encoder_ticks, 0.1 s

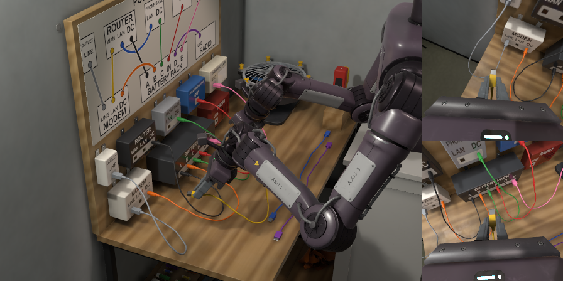R joints 15 17 -23 108 -58 -96 109, 520 -163 205, 50 -27 -82, -47 -88 0, 14. L joints 23 24 -44 101 -24 -80 80, 554 93 168, 56 11 -82, 19 -98 0, 14. Torso joints 860. Base. Camera 150 1329 1085, 25 -83 -50, -96 -28 -1
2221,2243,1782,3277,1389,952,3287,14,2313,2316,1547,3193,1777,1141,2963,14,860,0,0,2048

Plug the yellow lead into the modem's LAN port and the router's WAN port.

2250,2229,1771,3261,1377,974,3260,0,2317,2315,1576,3185,1723,1180,2948,0,861,0,0,2048
